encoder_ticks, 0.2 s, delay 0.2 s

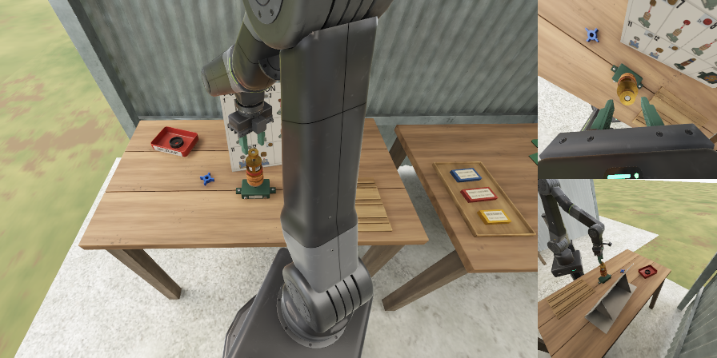R joints -56 24 96 0 59 169, 350 307 1049, 0 0 -100, 92 -40 0, 48. Torso joints 508. Base. Head 26 51. Camera -101 36 1544, 56 28 -78, 44 -90 0
1416,2326,3145,2046,2722,3972,48,508,0,0,2048,2345,2629

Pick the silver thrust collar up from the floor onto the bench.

1389,2225,3136,2046,2831,3903,88,508,0,0,2048,2344,2629
